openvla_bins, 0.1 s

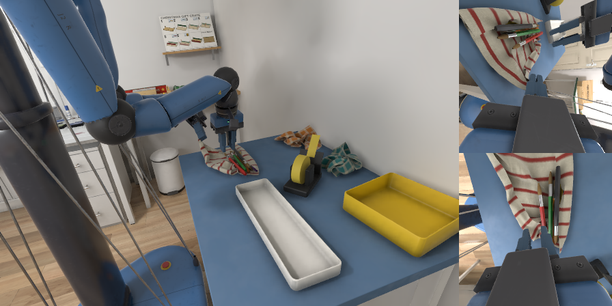R -7 -23 784, 1 80 60, 91 -26 33, 23. L -107 -65 909, 37 74 -56, -39 -42 -82, 2. Base. Camera 397, -10 -90 -42

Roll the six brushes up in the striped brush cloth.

128 129 122 130 127 129 63 128 128 128 128 128 128 1 128 128 128
